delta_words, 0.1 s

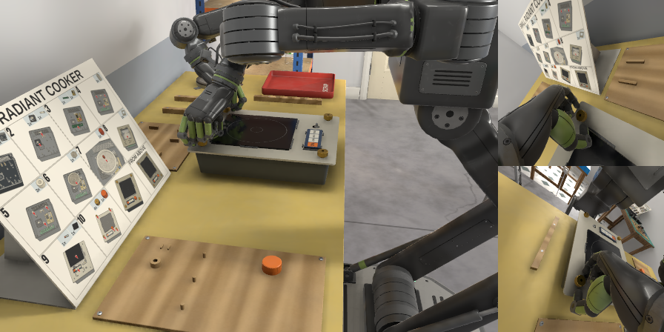R -65 438 1121, 0 100 0, 90 0 -45, 21, tips 16 22 106, 17 72 108, 6 44 74, -10 40 66, -22 39 59. L -105 437 917, 0 100 0, 73 0 69, 20, tips 17 -22 106, 17 -71 108, 7 -43 74, -10 -40 66, -21 -39 59. Base. Camera 506, 0 47 88, 100 0 0

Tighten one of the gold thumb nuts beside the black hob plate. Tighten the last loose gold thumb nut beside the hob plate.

R right 1 down 1 away 1 ccw 4 open 1t500499500i500501500m500500500r500500500l500500500 L right 1 down 1 ccw 4 open 1t500500500i500500500m500499499l500500500 B500500500
